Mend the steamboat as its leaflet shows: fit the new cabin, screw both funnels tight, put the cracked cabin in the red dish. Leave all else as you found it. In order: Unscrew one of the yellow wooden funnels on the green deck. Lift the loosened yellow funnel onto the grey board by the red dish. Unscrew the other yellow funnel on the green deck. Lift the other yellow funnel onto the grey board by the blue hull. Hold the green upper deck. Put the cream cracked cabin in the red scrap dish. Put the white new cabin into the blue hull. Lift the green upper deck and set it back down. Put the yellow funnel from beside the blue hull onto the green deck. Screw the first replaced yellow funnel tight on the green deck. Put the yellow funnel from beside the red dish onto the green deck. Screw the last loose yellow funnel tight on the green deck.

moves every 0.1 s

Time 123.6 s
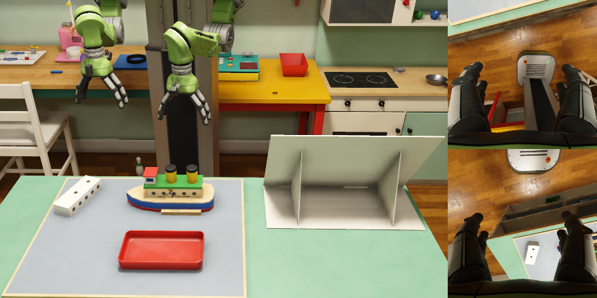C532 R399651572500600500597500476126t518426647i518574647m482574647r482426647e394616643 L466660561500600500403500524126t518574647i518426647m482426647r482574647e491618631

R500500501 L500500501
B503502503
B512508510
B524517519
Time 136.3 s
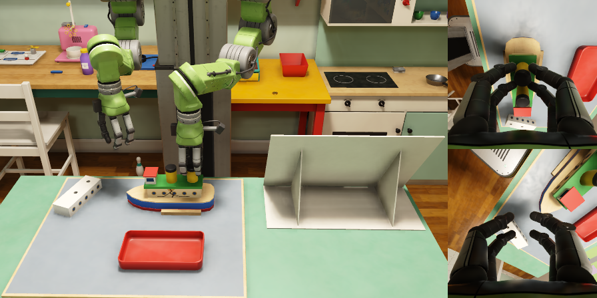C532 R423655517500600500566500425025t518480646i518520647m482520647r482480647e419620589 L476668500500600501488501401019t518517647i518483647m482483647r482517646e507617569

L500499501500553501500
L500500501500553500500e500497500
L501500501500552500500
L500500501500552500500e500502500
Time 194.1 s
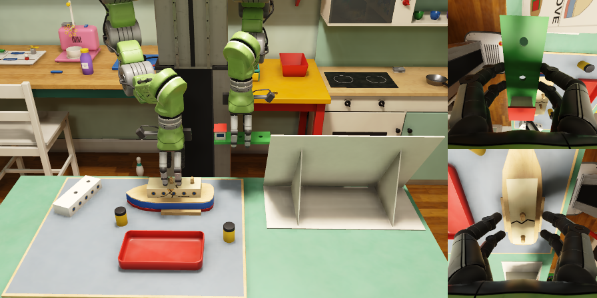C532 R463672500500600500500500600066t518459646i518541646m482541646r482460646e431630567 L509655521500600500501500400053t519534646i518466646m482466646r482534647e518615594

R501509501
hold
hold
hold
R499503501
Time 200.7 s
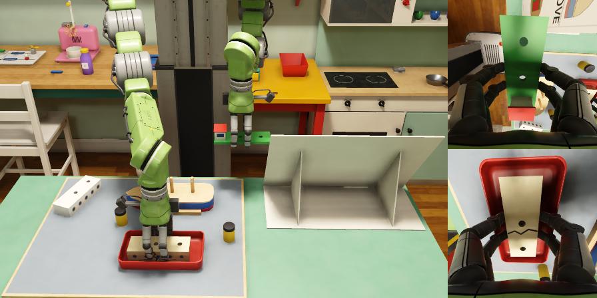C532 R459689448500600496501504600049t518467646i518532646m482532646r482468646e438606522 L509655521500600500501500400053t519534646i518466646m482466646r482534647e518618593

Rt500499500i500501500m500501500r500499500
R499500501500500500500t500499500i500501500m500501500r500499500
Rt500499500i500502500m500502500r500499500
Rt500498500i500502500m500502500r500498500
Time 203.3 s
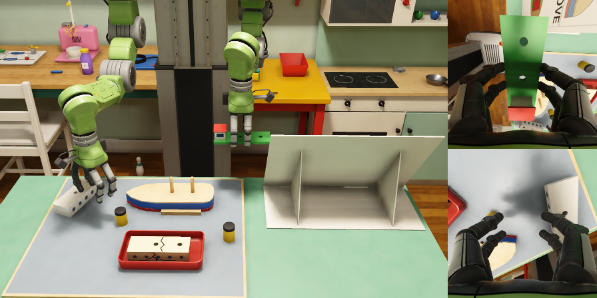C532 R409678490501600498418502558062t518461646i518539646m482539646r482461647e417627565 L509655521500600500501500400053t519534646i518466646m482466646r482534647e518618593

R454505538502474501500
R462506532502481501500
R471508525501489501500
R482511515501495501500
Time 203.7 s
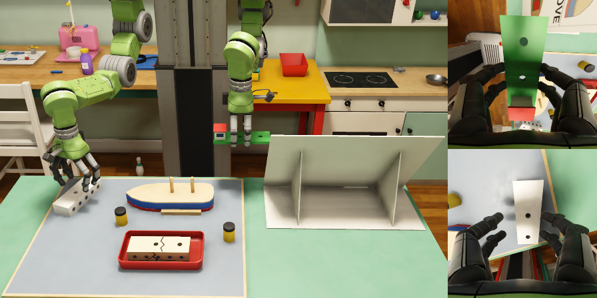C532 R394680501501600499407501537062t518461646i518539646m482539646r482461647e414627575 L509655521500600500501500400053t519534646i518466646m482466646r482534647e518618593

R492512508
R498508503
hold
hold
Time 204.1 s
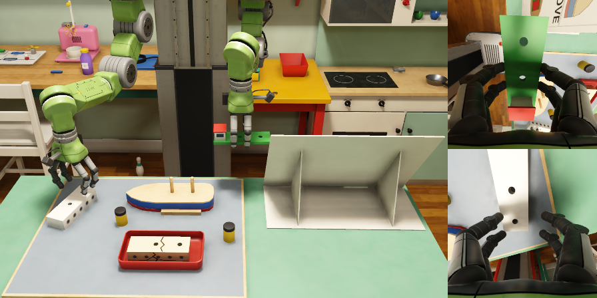C532 R393683502501600500407501536062t518461646i518539646m482539646r482461647e414629576 L509655521500600500501500400053t519534646i518466646m482466646r482534647e518618593

hold
R499495497t500498500i500502500m500502500r500498500
R499492492
R499493483500499500500
R499496477500498500500
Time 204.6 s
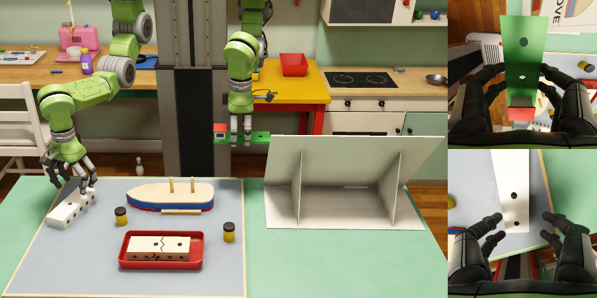C532 R393681499501600500407500536065t518460646i518541646m482541646r482460647e413627572 L509655521500600500501500400053t519534646i518466646m482466646r482534647e518618593

R499498476
R499500481500499501500
R500503489
R500505497
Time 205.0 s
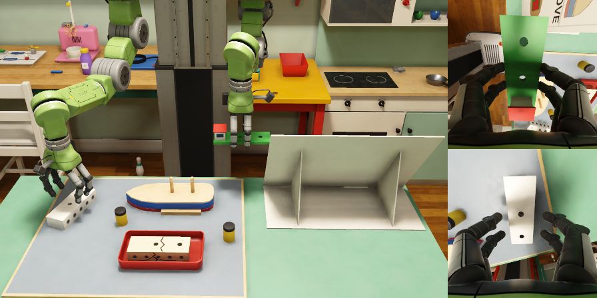C532 R392682490500600501406499534065t518459646i518541646m482541646r482459647e412626564 L509655520500600500501500400053t519534646i518466646m482466646r482534647e518618593

R500504500
hold
hold
hold
R501503501
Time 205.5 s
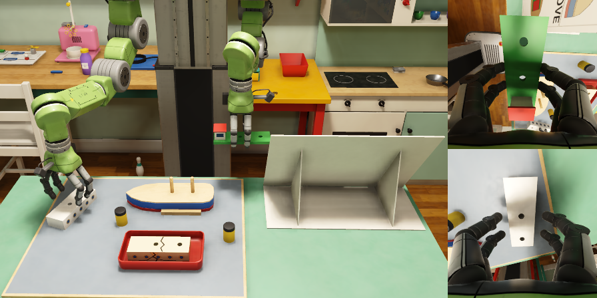C532 R392683490500600500406500534065t518459646i518541646m482541646r482459647e412627564 L509655521500600500501500400053t519534646i518466646m482466646r482534647e518618593

R501508501499500499500
R501512501
R500513501
R500512501
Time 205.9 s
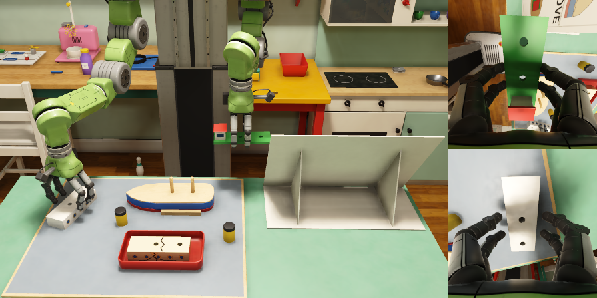C532 R393688490501600500406501534065t518459646i518541646m482541646r482459647e412628565 L509655521500600500501500400053t519534646i518466646m482466646r482534647e518618593

R500510501
hold
hold
hold
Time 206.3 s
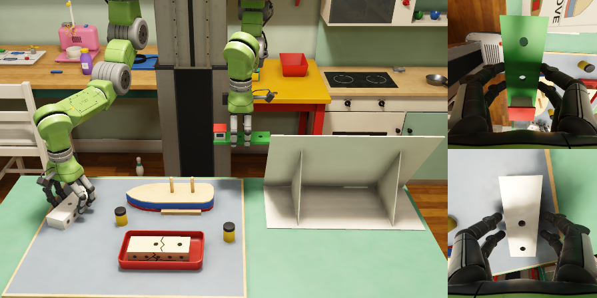C532 R393690490501600500406501534065t518459646i518541646m482541646r482459647e412629565 L509655521500600500501500400053t519534646i518466646m482466646r482534647e518618593

hold
Rt500505500i500495500m500495500r500505500
hold
Rt500505500i500495500m500495500r500505500
Rt500505500i500495500m500495500r500505500
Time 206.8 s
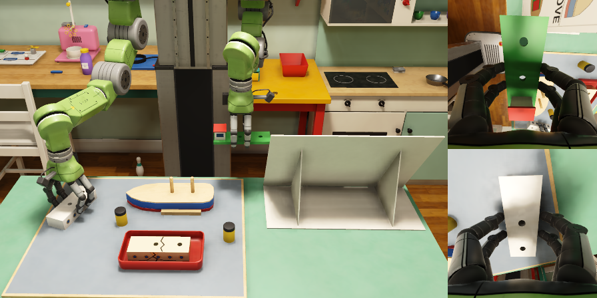C532 R393690490501600499406501534056t518464646i518536646m482536646r482464647e412629565 L509655521500600500501500400053t519534646i518466646m482466646r482534647e518618593

Rt500505500i500495500m500495500r500505500
Rt500505500i500495500m500495500r500505500
Rt500501500i500499500m500499500r500502500
Rt500506499i500491499m500491499r500509499
Rt500511497i500483496m500483496r500517496
Rt500515497i500479495m500479495r500521495
R500496501t500514497
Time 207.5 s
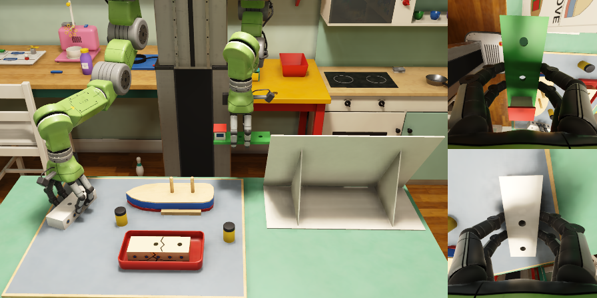C532 R393690490501600499406501534049t518468646i518532646m482532646r482468647e412629565 L509655521500600500501500400053t519534646i518466646m482466646r482534647e518618593

R500489501r500520495
R501479500500502500500
R502470501500506500500
R507462501500512500500
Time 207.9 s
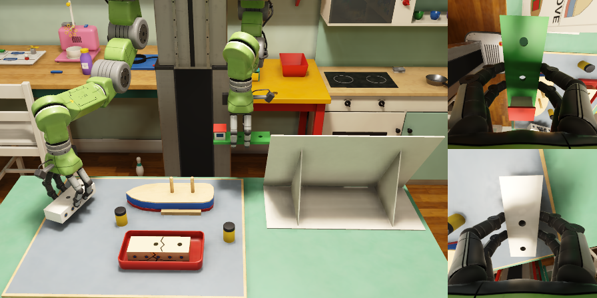C532 R393683490501600499407501538049t518468646i518532646m482532646r482468647e412627565 L509655521500600500501500400053t519534646i518466646m482466646r482534647e518618593

R514455500500519500500
R523457499501524500500
R533465498501526500500
R543477498501527500500
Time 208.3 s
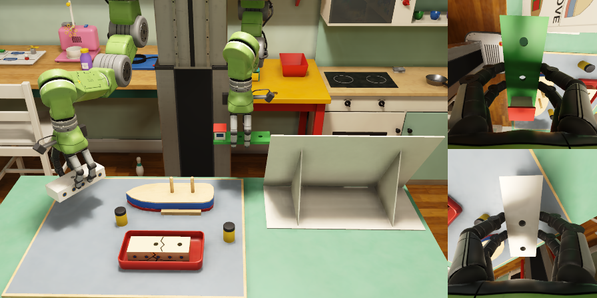C532 R402666489500600499424501565049t518468646i518532646m482532646r482468647e414622564 L509655521500600500501500400053t519534646i518466646m482466646r482534647e518618593

R552488497501528500500e514496497 Le500501500
R557496497500529499500e516501495
R560498497500530499500e517503495
R559499498500530499500e517506491 Le500499499
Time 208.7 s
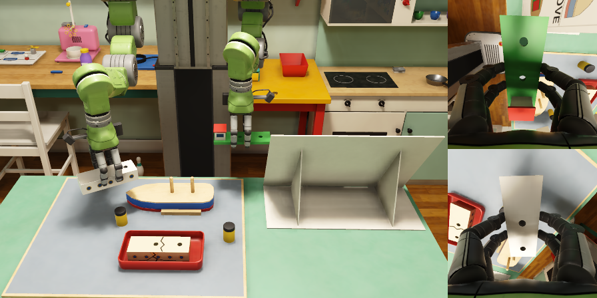C532 R425664488500600500457500590049t518468646i518532646m482532646r482468647e421622562 L509655521500600500501500400053t519534646i518466646m482466646r482534647e518619593

R557498498500530500500
R552500498500526499500
R544500498500520499500
R533502498500513499500
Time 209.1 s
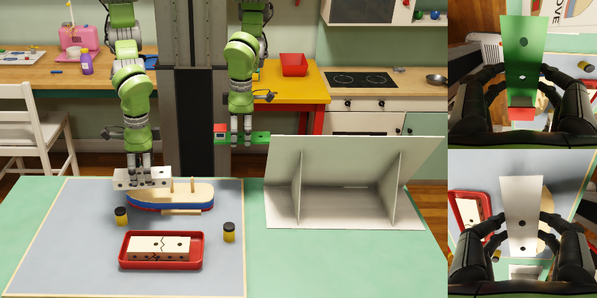C532 R447664487499600500494500600049t518468646i518532646m482532646r482468647e428624558 L509655521500600500501500400053t519534646i518466646m482466646r482534647e518618593

R523503499
R513503500499502499500
R505501501
hold
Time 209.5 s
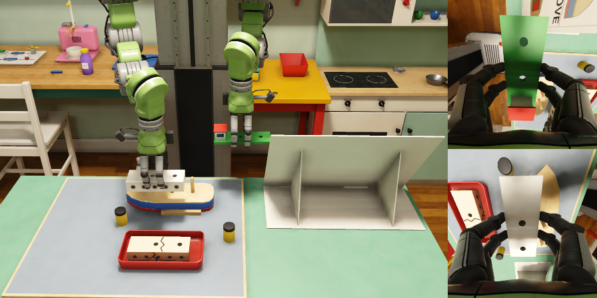C532 R454665486500600500499500600049t518468646i518532646m482532646r482468647e431625556 L509655521500600500501500400053t519534646i518466646m482466646r482534647e518618593

hold
hold
R503499505
R506499511
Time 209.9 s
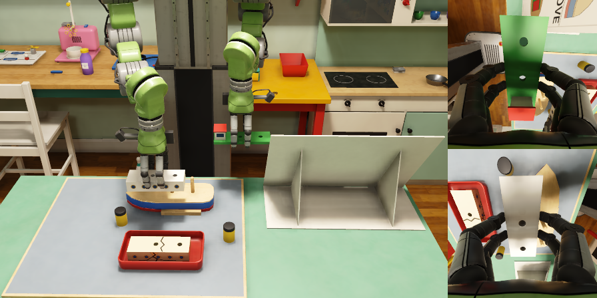C532 R454665487500600500499500600049t518468646i518532646m482532646r482468647e431626557 L509655521500600500501500400053t519534646i518466646m482466646r482534647e518618593

R511499517
R514499521
R515501522e502499513
R515502522501500500500e501499513
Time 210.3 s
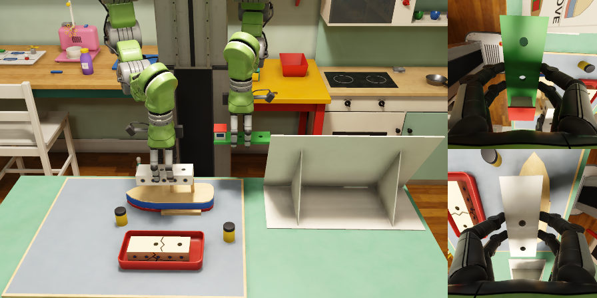C532 R459666494500600499499501600049t518468646i518532646m482532646r482468647e431627563 L509655521500600500501500400053t519534646i518466646m482466646r482534647e518618593

R511503518e501501509
R507504512e500503506
R504504506e500502504
R502504503
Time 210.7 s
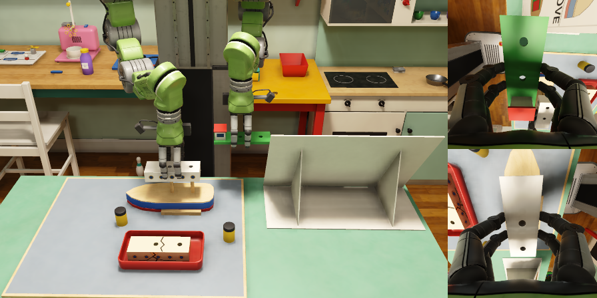C532 R463668500500600500499500600049t518468646i518532646m482532646r482468647e431627566 L509655521500600500501500400053t519534646i518466646m482466646r482534647e518618593

R500504502
R500504501
R499504501
R500504501
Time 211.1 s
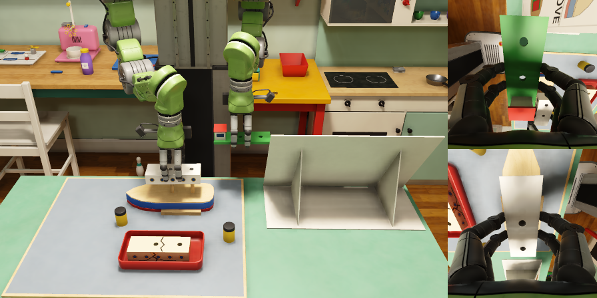C532 R463670500500600500499500600049t518468646i518532646m482532646r482468647e431629567 L509655521500600500501500400053t519534646i518466646m482466646r482534647e518618593

hold
hold
hold
R499503501
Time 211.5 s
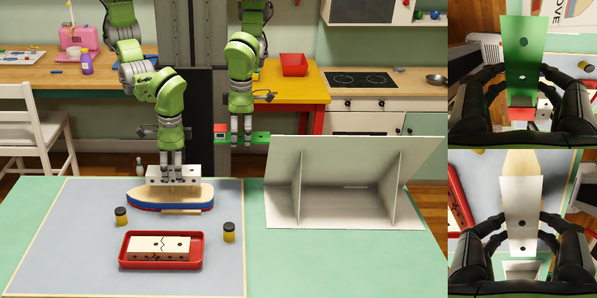C532 R463671500500600500499500600049t518468646i518532646m482532646r482468647e431629567 L509655521500600500501500400053t519534646i518466646m482466646r482534647e518618593

R499508501
R499512501
R500514501
R500515501
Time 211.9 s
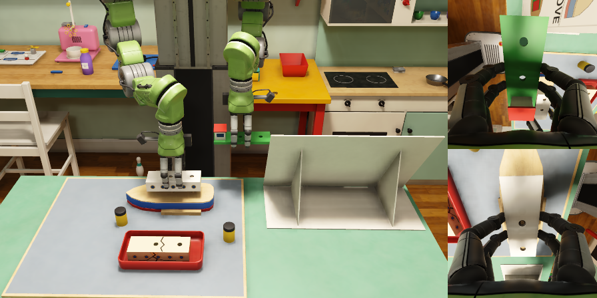C532 R463676500500600500499500600049t518468646i518532646m482532646r482468647e431631567 L509655521500600500501500400053t519534646i518466646m482466646r482534647e518618593

R500515501
R499512501
R499508501
R500504501
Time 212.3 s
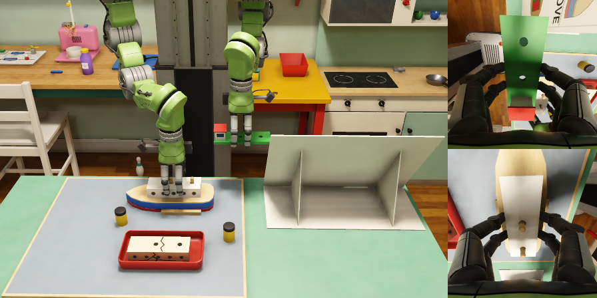C532 R463681500500600500499500600048t518468646i518533646m482532646r482468647e430634568 L509655521500600500501500400053t519534646i518466646m482466646r482534647e518618593

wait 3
Rt500507499i500490498m500490498r500510498
Rt500499500i500499500m500499500r500500501
Ri500501500m500501500r500499500
Rt500498500i500501500m500501500r500498500
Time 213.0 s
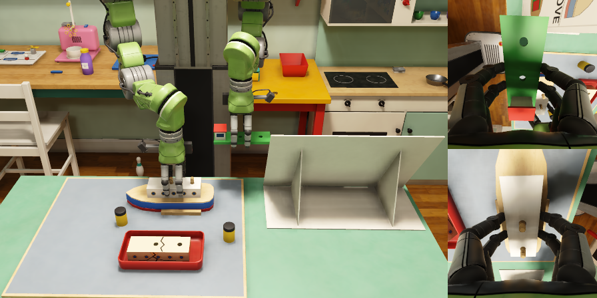C532 R463681500500600500499500600052t518466647i518534646m482534646r482466647e430634568 L509655521500600500501500400053t519534646i518466646m482466646r482534647e518618593

Rt500498500i500502500m500502500r500498500
Rt500497500i500502500m500502500r500498500
Rt500494500i500506500m500506500r500494500
Ri500505500m500505500
hold
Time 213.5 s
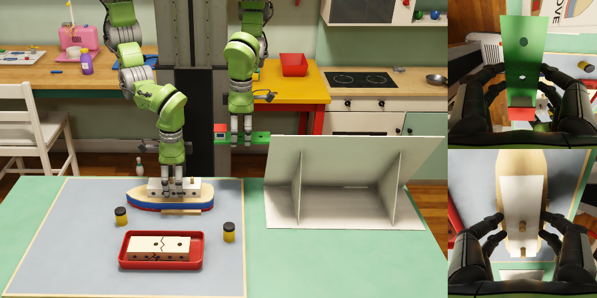C532 R463682500500600500499500600062t518461647i518539646m482539646r482461647e430634568 L509655521500600500501500400053t519534646i518466646m482466646r482534647e518618593

hold
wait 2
R499495501 L496499500
R499488501 L488499499
R498481500500499500500 L477499497
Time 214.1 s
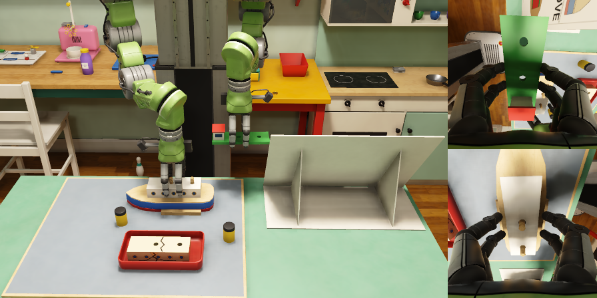C532 R463679500500600500499500600064t518460646i518540646m482540646r482460647e430633568 L507655520500600500501500400053t519534646i518466646m482466646r482534647e518618592

R496475499500498500500 L467500495
R488475493500494500500 L456500493
R476479485500489500500 L448501492
R464485477500484500500 L447504492e487502478
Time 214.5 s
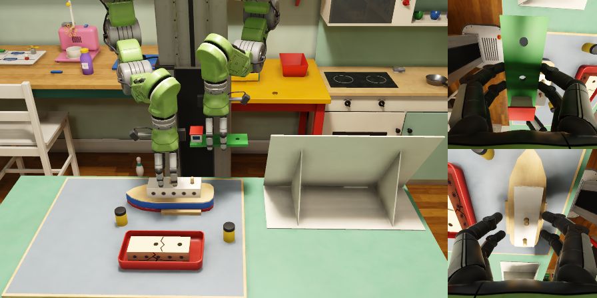C532 R458670497500600500490500600064t518460646i518540646m482540646r482460647e430628565 L489656517501600500501500400053t519534646i518466646m482466646r482534647e515620584

R454491471500480501500e495492492 L452511493e487502482
R450498468500479501500e488491479 L461520495e489506488
R451505469500479500500e487492478 L473528496e492513493
R458511474500481500500 L484528498
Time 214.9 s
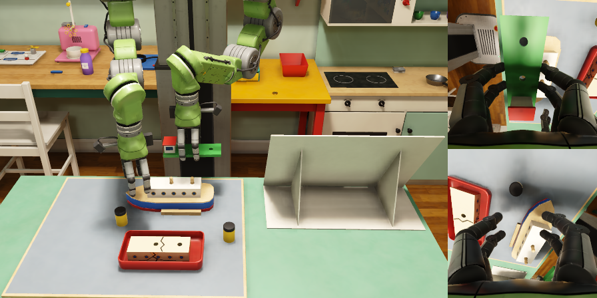C532 R438669483501600501462500592064t518460646i518540646m482540646r482460647e425624557 L473664514501600501501501400053t519534646i518466646m482466646r482534647e510622578

R469520481499485501500 L493524500
R482522489499491501500 L498515501
R492521496
R498515500499499500500
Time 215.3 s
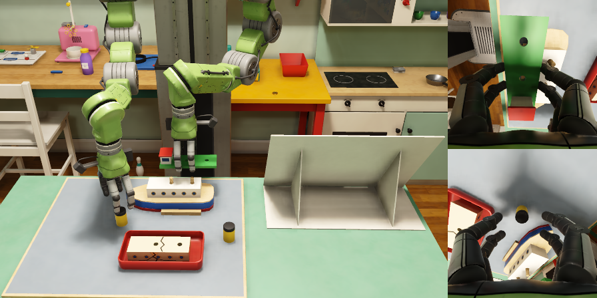C532 R429677477500600501448499586064t518460646i518540646m482540646r482460647e422625553 L471671514500600501501501400053t519534646i518466646m482466646r482534647e510626578

L501499501
hold
hold
R501500501
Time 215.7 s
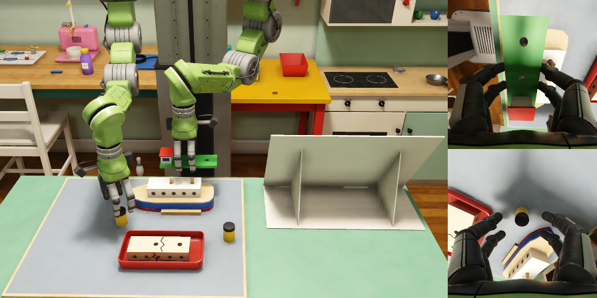C532 R429679477500600500448500585064t518460646i518540646m482540646r482460647e422626554 L471671514500600500501500400053t519534646i518466646m482466646r482534647e510626578

R501501501t500503500i500497500m500497500r500503500 L500499500
R501505501t500509500i500492500m500492500r500508500 L497499495
R501509501499500501500t500512500i500488500m500488500r500512500 L492500490
R501514500t500512500i500488500m500488500r500512500 L487500483499501500500
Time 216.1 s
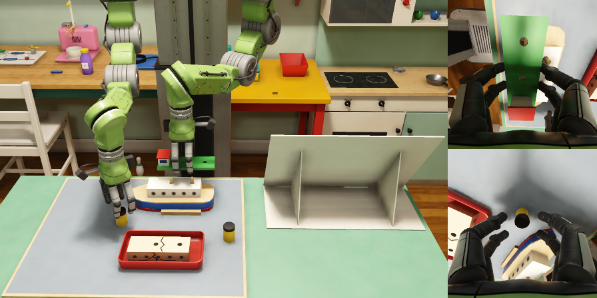C532 R429682477499600500448500585046t518470647i518532646m482532646r482468647e422627554 L469671511500600500501500400053t519534646i518466646m482466646r482534647e508626576

R501517501t500511500i500488500m500488500r500513500 L484500478
R500516501t500502500i500497500m500497500r500504499 L483500477
R500512501t500507498i500490498m500490498r500510497 L485502480
R500506501t500503500i500497500m500497500r500503500 L490503486
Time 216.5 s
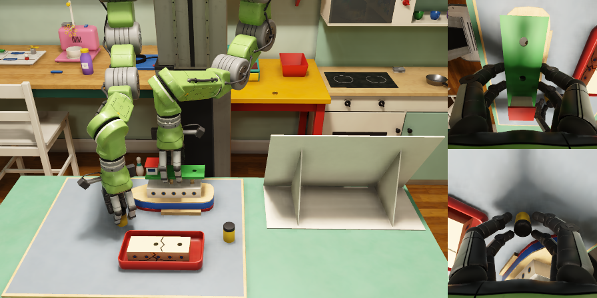C532 R429689477499600500448500585028t518478646i518522646m482522646r482479645e422629554 L462672501501600500500500400053t519534646i518466646m482466646r482534647e502625567

Rt500504499i500495499m500495499r500505499 L494504493
Rt500507498i500490497m500490497r500511497 L498505498
Rt500501500i500498500m500498500r500502500 L500505500
Rt500505499i500493498m500493498r500507498 L501505501
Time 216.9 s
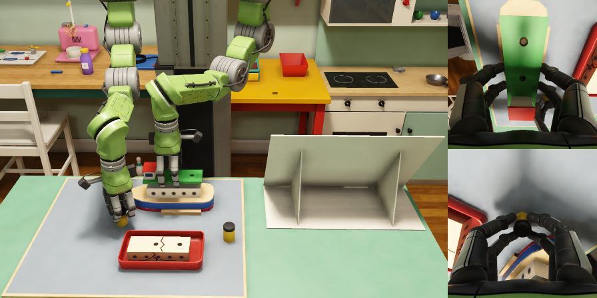C532 R429689477499600500448500585017t518483645i518516645m482516645r482485645e422629555 L461675500500600500500500400053t519534646i518466646m482466646r482534647e501625565

Rt500496502i500506502m500506502r500493502 L500504501
Rr500494502
Ri500506502m500506502
L501500501
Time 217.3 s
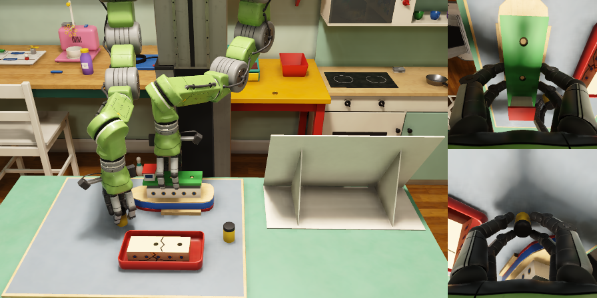C532 R429689477499600500448500585025t518480647i518520646m482520646r482480646e422629555 L461676500500600500500500400053t519534646i518466646m482466646r482534647e501626565

Rt500499500
hold
hold
L500503501
L500506501
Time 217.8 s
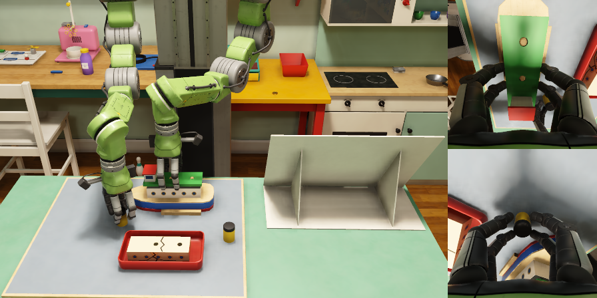C532 R429689477499600500448500585026t518479647i518521646m482521646r482480647e422629555 L461677500500600500500500400053t519534646i518466646m482466646r482534647e501626565

L500507501
L500506501
hold
hold
Rt500503500i500498500m500498500r500503500 L501501501t500490498i500515497m500515497r500484496
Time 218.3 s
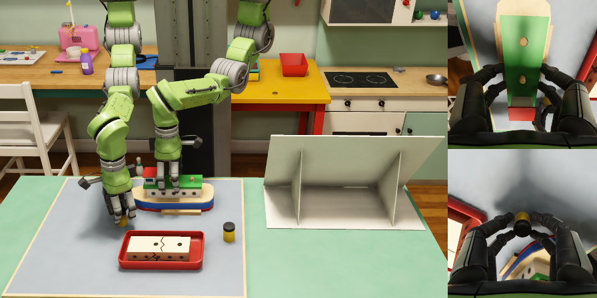C532 R429689477499600500448500585026t518479647i518521646m482521646r482480647e422629555 L461679500500600500500500400053t519534646i518466646m482466646r482534647e501627565

Rt500505500i500496500m500496500r500505500 Lt500496499i500505499m500505499r500494499
Ri500496500m500496500 Lt500501500i500499500m500499500r500501500
Rt500505500i500496500m500496500r500505500 Lt500501500i500499500m500499500r500501500
Rt500505500i500496500m500496500r500505500 Lt500502500i500499500m500499500r500502500
